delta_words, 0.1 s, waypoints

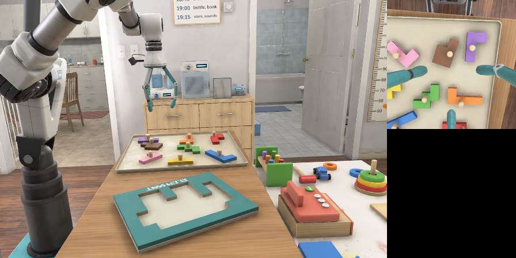R -143 202 1083, 0 100 0, 42 0 91, 90, tips 0 -51 200, 45 26 200, -45 26 200. Base. Camera 366, -1 27 96, 100 4 0

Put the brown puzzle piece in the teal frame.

R left 24 down 71 near 4 cw 12 close 36t500520500i483490500m517490500 B500500500
